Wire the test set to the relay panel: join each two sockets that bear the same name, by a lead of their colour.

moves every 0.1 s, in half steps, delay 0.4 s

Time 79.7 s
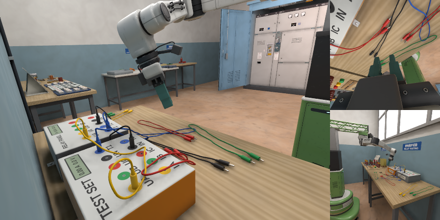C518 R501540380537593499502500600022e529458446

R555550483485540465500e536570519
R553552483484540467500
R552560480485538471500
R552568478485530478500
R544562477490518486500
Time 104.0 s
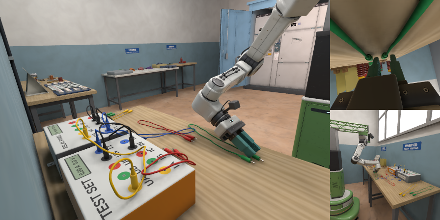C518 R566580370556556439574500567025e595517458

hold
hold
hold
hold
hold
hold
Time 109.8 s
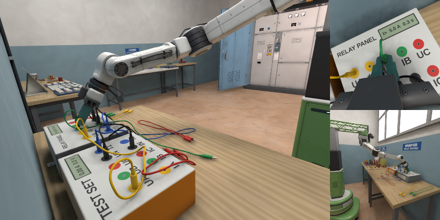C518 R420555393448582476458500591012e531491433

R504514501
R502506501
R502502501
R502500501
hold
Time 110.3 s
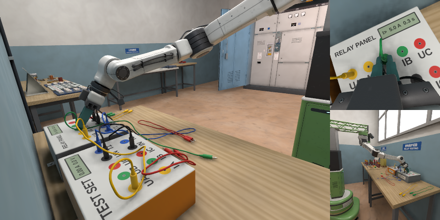C518 R420557393446581475458500591012e532493433

hold
hold
R502500501501500498510
hold
hold
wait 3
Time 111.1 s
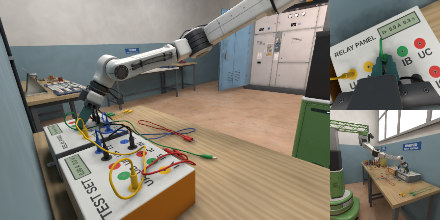C518 R420557393448582476458500591012e531493432

hold
hold
R513472507e508486526
R524442511e515476548
R526410511e515462554
R525394502499500497500
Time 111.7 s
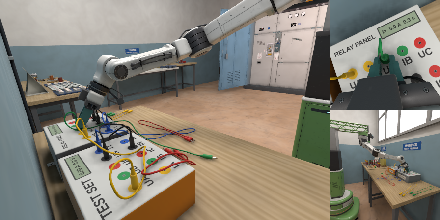C518 R420557393448582476458500591022e531493432

R537388498500504489500
R557398495499508478500
R584424490500514464500e500438530
R605452484501520454500
R617482482501522449500
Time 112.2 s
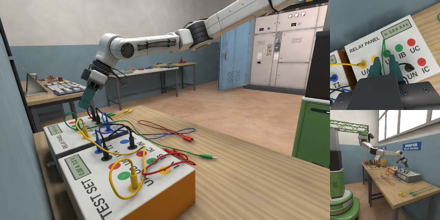C518 R426537395449583476459501591022e534486443

R622504479502522448500
R622520478502522448500e502492505
R622530478500522447500e501500503
R620540479500522445500
R616548479500522445500
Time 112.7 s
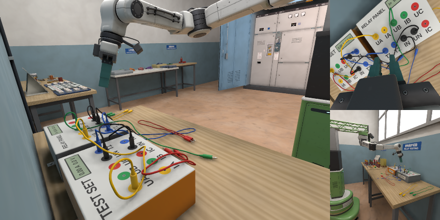C518 R451524391477596483476512596022e535473450

R612554478502522448500
R607560479502524448500
R600566480502524448500e508544488
R596572481500522447500e510548484
R590576481500522447500
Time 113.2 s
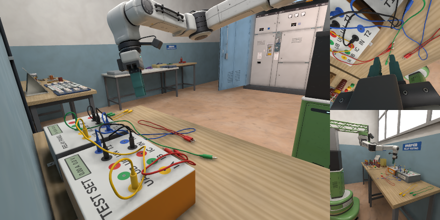C518 R481533386520597484503516599022e536476450

R584578479501522449500
R575578480501518460500
R565576483502512471500
R547566487502508484500
R533552490
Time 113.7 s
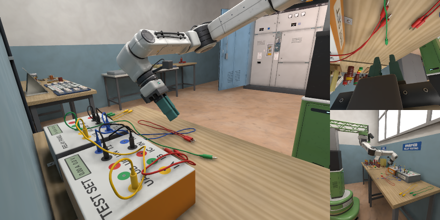C518 R507552381558578476530507595022e539489447

R517528495
hold
R500500500500500500500
hold
hold
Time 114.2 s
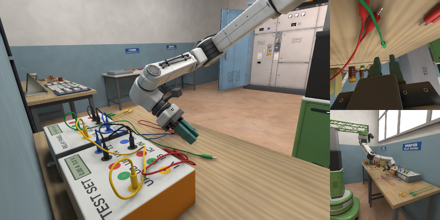C518 R520569377570566471538500592022e544502443

R513514494500498500500e501504498
R526528488e507512498
R533536484
R531534485499498502500
R525532490
R519528494
R512520496
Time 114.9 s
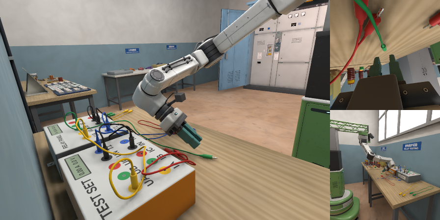C518 R523573376570566472537500593022e545504442

R505512498
hold
hold
R500500500500500500478
hold
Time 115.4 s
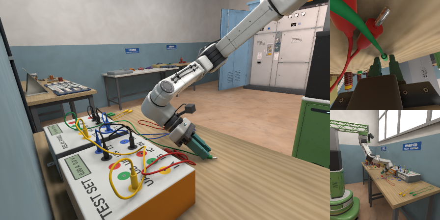C518 R529580373570566472537500593022e549509441

hold
hold
hold
hold
hold
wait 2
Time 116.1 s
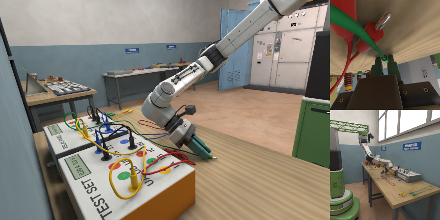C518 R529581373570566472537500593013e549509441

hold
R497470497
R492438493498498506500
R481414487500492519500
R473408480499486534500e481448529
R465412473497484544500
R461418471498482548500
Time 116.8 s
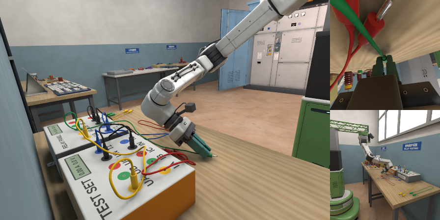C518 R529577372569567472536501593011e549508441

R456424468498480548500
R453426464499480551500
R449428459499480551500
R448430456497482550500
R444434455497482550500
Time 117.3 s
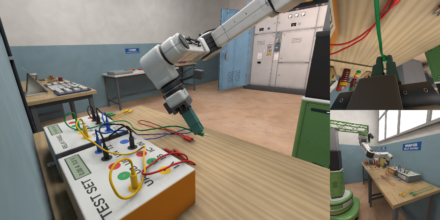C518 R520554366545587480521512597011e544496448

R441436451497480550500e466462477
R436438446499480551500e463462472
R435444443498480552500e466470469
R432452440498480552500e470480466
R429462437497480552500e473488463
